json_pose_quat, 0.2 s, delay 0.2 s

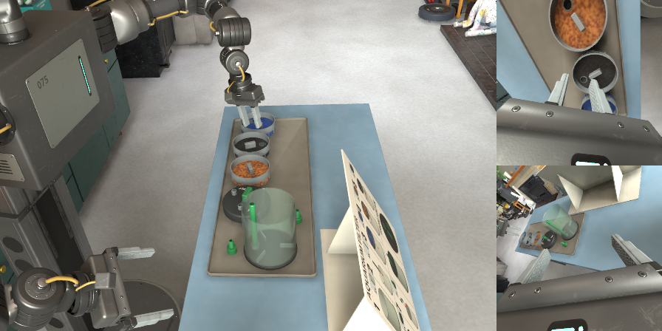R 447 -322 239, 57 66 -49, 55 -75 -37, 110. L 451 379 141, 20 -2 -98, -91 36 -19, 38. Camera 779 -793 901, -23 76 -60, 97 24 -6
{"right": {"position": [0.447, -0.322, 0.239], "rotation": [0.306, -0.844, -0.176, -0.404], "gripper": 0.110}, "left": {"position": [0.451, 0.379, 0.141], "rotation": [0.076, -0.562, 0.821, -0.064], "gripper": 0.038}}

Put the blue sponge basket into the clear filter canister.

{"right": {"rotation": [0.307, -0.843, -0.176, -0.405]}, "left": {"position": [0.428, 0.469, 0.123], "rotation": [0.159, -0.815, 0.550, -0.082]}}
